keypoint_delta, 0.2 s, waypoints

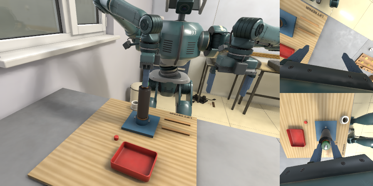R 39 237 569, 0 100 0, 11 0 99, 30. L 325 226 506, 0 100 0, 100 0 -10, 110. Base. Camera 456, 3 45 89, 100 -7 0

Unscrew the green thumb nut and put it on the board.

R500500500510500530490500470 L500500500 B500500500
